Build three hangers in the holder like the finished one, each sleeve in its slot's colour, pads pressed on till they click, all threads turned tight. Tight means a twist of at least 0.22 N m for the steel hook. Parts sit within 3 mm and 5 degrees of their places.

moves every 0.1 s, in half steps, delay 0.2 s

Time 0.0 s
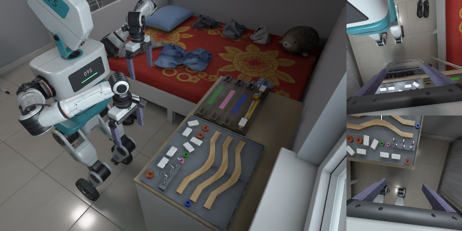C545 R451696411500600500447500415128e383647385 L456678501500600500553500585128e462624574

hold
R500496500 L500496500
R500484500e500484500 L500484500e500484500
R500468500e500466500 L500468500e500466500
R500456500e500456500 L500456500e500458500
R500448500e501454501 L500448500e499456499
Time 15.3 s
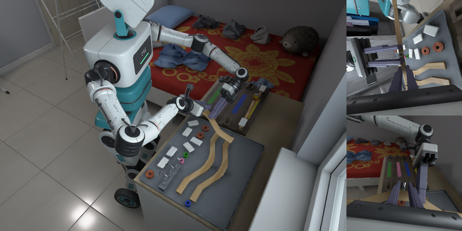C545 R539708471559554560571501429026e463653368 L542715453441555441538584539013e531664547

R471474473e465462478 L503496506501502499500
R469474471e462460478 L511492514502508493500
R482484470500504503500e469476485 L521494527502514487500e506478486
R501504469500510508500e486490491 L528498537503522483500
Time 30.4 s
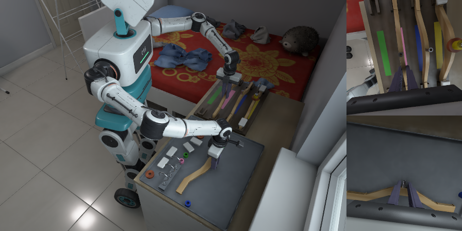C545 R546750408500600500447500415023e482652384 L572736518502600503585500447013e530647575

R500512500 L497512497497502503500
L500512500496502501500
L500508503
L501504501500500500500
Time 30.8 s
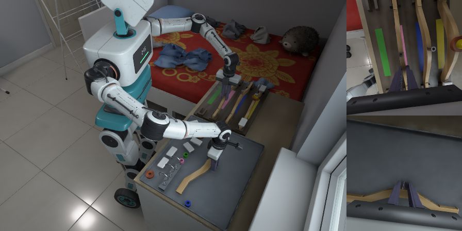C545 R546753408500600500447500415023e482653384 L571739518501600500585500447013e529649576

hold
R501502499500500500477
hold
hold
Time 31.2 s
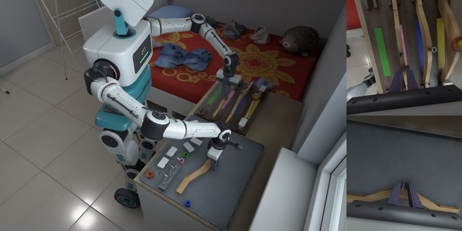C545 R546753408500600500447500415023e482653384 L571739518500600500585500447013e529649576

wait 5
L500504500500500500519
hold
hold
hold
hold
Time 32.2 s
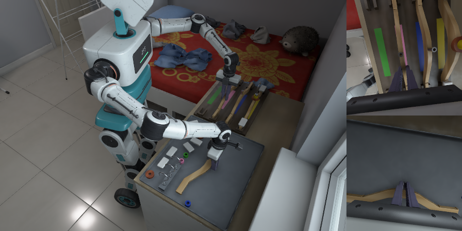C545 R546753408500600500447500415011e482653384 L571739518500600500585500447013e529649576

L501500501
R500490506500496497500 L500490497500498503500
R498470516500490494500 L497476491500494506500
R498454530502482493500 L490464481500486511500
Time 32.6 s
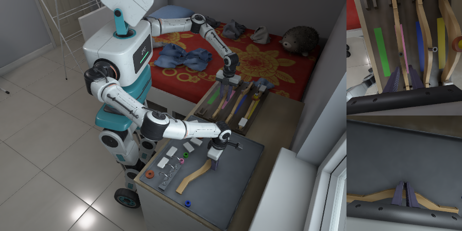C545 R546753408500600500447500415011e481653384 L571739518500600500585500447032e529649576

R498448544502474490500 L486460471498480518500
R496448551502470487500 L485464464498476521500
R495452555502468484500 L482468461497474523500
R495458555502466484500 L481470460497474523500e508494465
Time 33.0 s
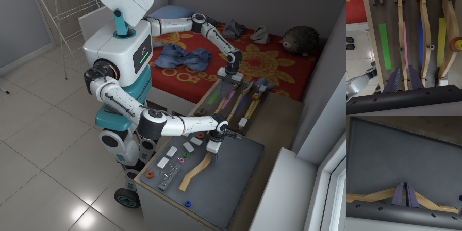C545 R545743415508600501462504408011e479646380 L569731513489599498590509458032e531648570

R496460556503466486500 L482472461498474524500e508494459
R495462555503466486500 L484474460498474524500
R495464555503466486500 L484476460497472523500
R495464558503466486500e496480498 L482476461497472523500
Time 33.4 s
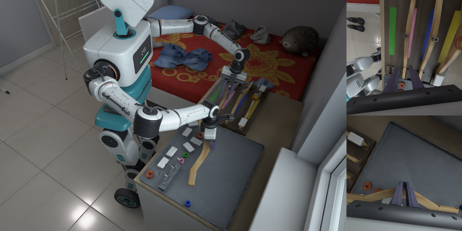C545 R544733428519598506488509401011e477642378 L565725504473596493594525476032e533647562

R495464558502466484500 L484476460497474523500
R495466558502468484500 L485478459497474523500e504502463
R495466555503468486500 L485476459498474524500e498500466
R493468556503466486500 L484480460500474523500
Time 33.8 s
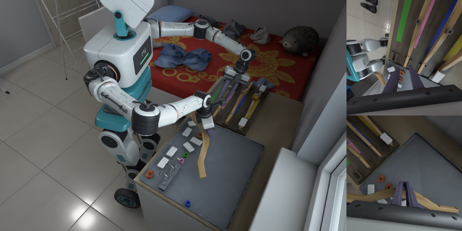C545 R543726439527595513512510401011e476639378 L562720496460590484592539493032e533649557

R493470559502466484500 L484482460497474523500
R495466558503466483500 L487478457497474523500
R493466556503466486500 L487478460497474523500
R493468556503466486500 L487478457497474523500
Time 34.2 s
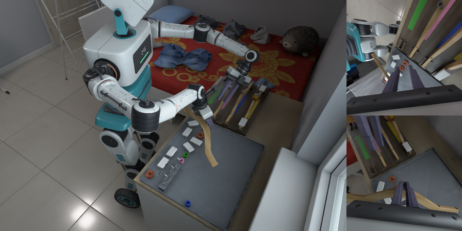C545 R541718453535591524541508409011e476635378 L558715486448581472581557512032e533651548

R492470558502466484500 L488478459497472523500
R493474551502472484500 L488480459497472523500
R494478539503478489500 L488480459497474523500
R495486527502484493500 L488480459498474524500
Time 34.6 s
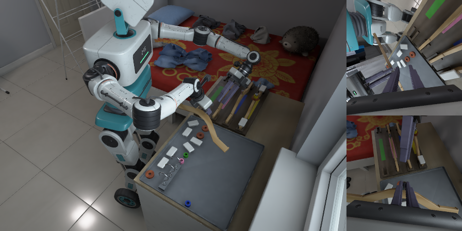C545 R539711466538586534564503423011e478634380 L556710476442570458566570526032e533654546

L488480459498474524500e498508507
R500498503 L491482464497476520500e500506517
L495486472497482514500
L496492482498488510500
